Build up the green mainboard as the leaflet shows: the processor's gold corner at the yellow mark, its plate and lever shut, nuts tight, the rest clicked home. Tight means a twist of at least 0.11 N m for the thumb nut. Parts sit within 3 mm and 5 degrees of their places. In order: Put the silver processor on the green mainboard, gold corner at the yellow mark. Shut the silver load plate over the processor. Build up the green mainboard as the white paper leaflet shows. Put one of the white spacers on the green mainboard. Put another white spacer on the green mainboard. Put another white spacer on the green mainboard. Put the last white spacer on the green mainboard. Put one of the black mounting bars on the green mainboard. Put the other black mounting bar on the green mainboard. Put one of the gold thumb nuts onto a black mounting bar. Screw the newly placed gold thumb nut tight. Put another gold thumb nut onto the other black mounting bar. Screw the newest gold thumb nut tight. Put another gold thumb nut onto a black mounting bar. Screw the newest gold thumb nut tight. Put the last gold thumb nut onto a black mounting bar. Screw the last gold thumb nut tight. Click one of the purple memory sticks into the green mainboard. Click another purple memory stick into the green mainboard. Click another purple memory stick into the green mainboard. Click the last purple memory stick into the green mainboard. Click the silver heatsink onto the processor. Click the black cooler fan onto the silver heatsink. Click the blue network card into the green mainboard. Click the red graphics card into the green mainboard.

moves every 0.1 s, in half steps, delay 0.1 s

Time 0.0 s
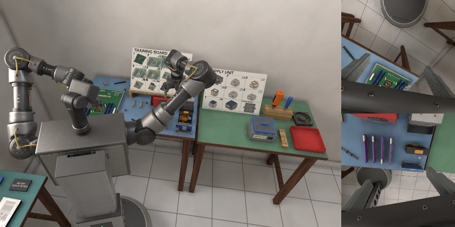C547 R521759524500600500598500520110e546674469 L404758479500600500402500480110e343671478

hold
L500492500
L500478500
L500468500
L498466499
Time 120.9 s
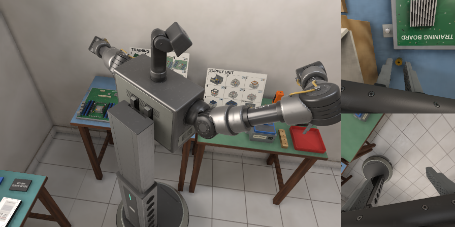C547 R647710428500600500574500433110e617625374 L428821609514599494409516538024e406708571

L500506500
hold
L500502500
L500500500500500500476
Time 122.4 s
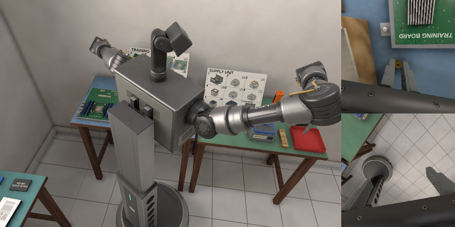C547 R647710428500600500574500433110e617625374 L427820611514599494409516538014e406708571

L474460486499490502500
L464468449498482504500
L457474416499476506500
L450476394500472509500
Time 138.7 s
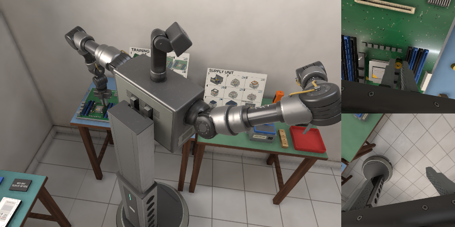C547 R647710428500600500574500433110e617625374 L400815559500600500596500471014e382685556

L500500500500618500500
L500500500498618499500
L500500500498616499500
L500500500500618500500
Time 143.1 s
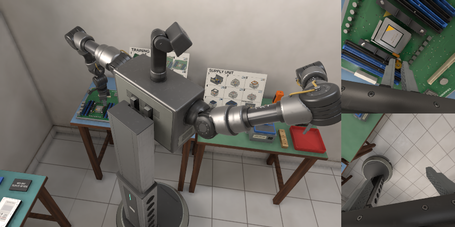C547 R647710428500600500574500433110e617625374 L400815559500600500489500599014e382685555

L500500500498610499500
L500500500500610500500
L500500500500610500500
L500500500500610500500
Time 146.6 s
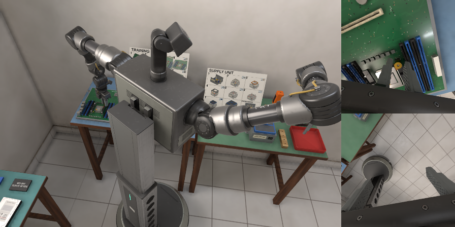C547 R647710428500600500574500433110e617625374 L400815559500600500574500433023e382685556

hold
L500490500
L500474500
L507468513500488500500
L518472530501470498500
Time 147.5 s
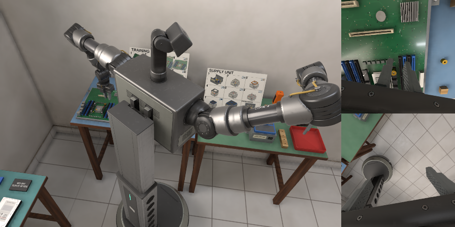C547 R647710427500600500574500433110e617625374 L406808570504600500594496465022e382682556

L553506592488410484500
L553506592486410484500
L551506591483412484500
L551506591479412484500
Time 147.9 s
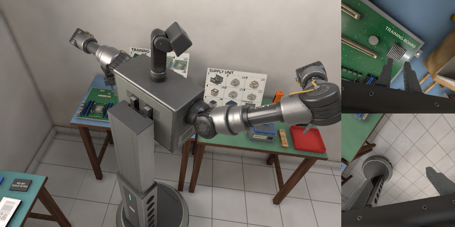C547 R647710428500600500574500433110e617625374 L418810590517599498593485533022e386691560

L550506588476414485500
L549508590474414489500
L546508584477422492500
L544510571480434496500
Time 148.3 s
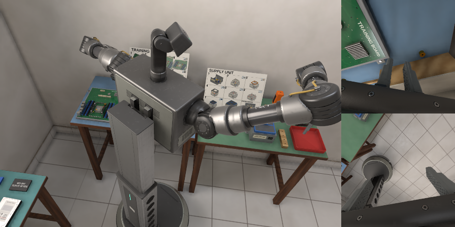C547 R647710428500600500574500433110e617625374 L429811610530595496551488585022e396705565

L534510550485454499500
L531510530488470501500
L519510515495484502500
L506514506
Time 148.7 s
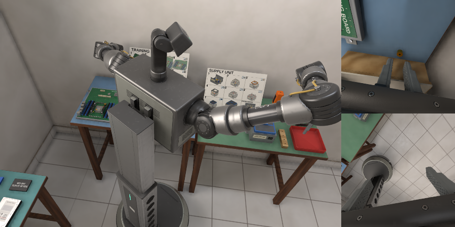C547 R647710428500600500574500433110e617625374 L437813621534594495515499599022e411714571

L499512502
L499508502
L497504501500500500500
L500502500
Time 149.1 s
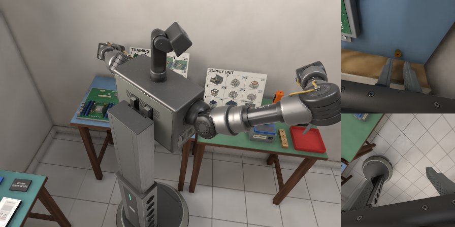C547 R647710428500600500574500433110e617625374 L438815622534594496513500599022e414716572

hold
hold
L498500499
L496502495
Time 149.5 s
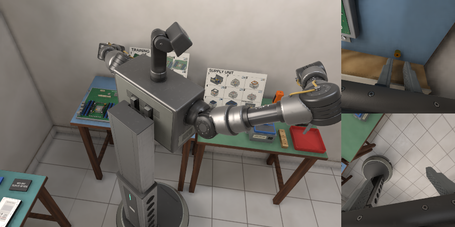C547 R647710428500600500574500433110e617625374 L438816622534594496513500599022e414717572

L497506494
L497512496
L501516498
L500520500
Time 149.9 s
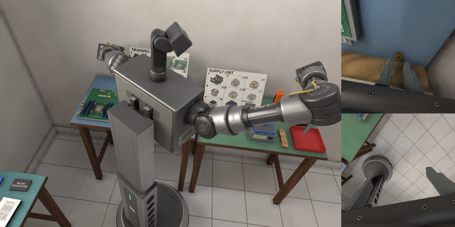C547 R647710428500600500574500433110e617625374 L438817621534594496513500599022e414717572

L500524500
L500520500
L500514500
L500508500
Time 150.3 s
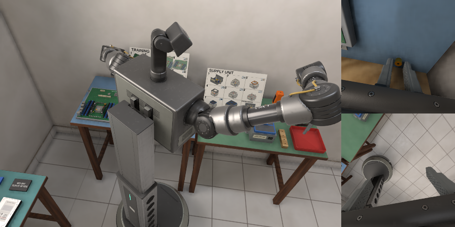C547 R647710428500600500574500433110e617625374 L438822621534594496513500599022e418721572

hold
hold
L500500500500500500478
hold
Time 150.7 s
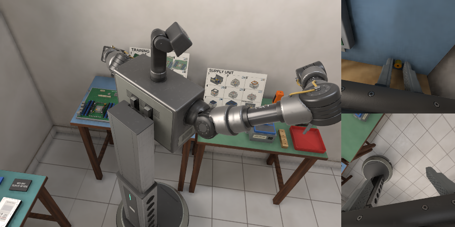C547 R647710428500600500574500433110e617625374 L438823621534594496513500599022e420722572

hold
hold
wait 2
L500484500
L497470496500496500500
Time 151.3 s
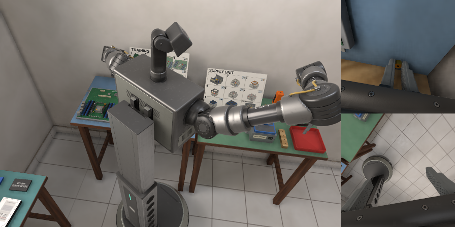C547 R647710428500600500574500433110e617625374 L438823621534594496513500599014e420722572

L481466481495482502500
L463466462491468504500e410456470
L443468445489448508500e393440459
L433470430489432512500e394424452
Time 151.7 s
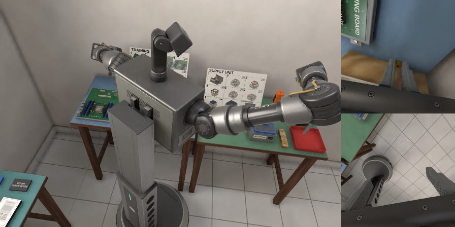C547 R647710428500600500574500433110e617625374 L432816616532595498495504600014e406715568

L426474422492422516500e412404457
L424476414496416516500
L421480410502410517500
L423482411506410514500
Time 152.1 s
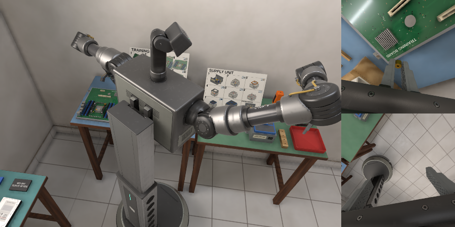C547 R647710428500600500574500433110e617625374 L413810596515598511432502573014e385689559

L420484412512410511500
L417486413516410508500
L416488414519412503500
L417488413519414499500
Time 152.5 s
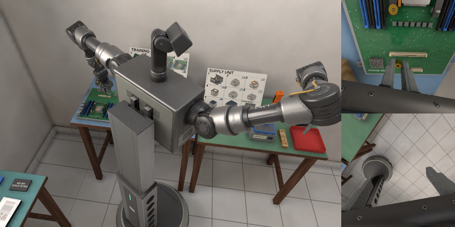C547 R647710428500600500574500433110e617625374 L398807579498597524403493522014e384679558

L427494420516422495500
L442500435514436491500
L461512454511458492500
L477520476506478494500
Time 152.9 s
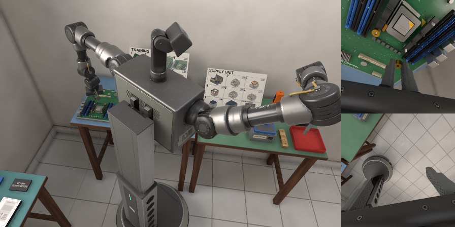C547 R647710428500600500574500433110e617625374 L384806563487594531405498468014e383678557

L490524490502490496500
L497518496500496500500
L501512498
L500506500
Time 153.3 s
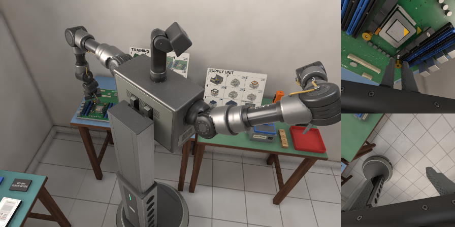C547 R647710428500600500574500433110e617625374 L382810561487594531408500461014e382683556

L500504500
hold
hold
hold
hold
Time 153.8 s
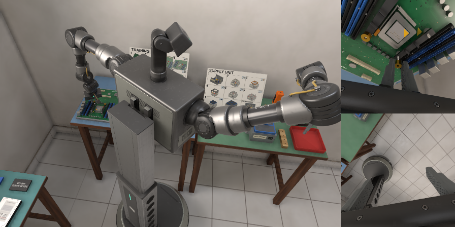C547 R647710428500600500574500433110e617625374 L382811561487594531408500461014e382684556

L502502501
L502506501
L501508498
L500508500
L500510500
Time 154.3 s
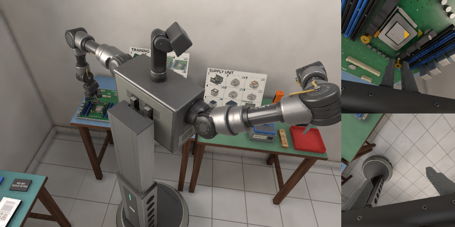C547 R647710428500600500574500433110e617625374 L382813561487594531408500461014e382685556

L500510500
L500508500
L500506500
hold
